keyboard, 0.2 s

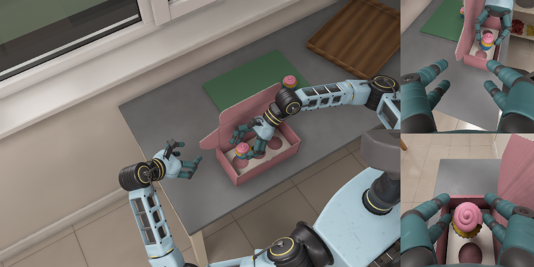R 68 1110 601, -66 64 -38, -50 0 87, 49, tips 19 -33 131, 19 32 131, -19 32 131, -19 -33 131. L -103 1010 525, 53 63 57, 73 0 -68, 55, tips 19 36 131, 19 -36 131, -19 -36 131, -19 36 131. Base. Camera 2031, -5 86 51, 100 6 0

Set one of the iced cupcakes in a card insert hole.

R> a2 f18 w2 x1
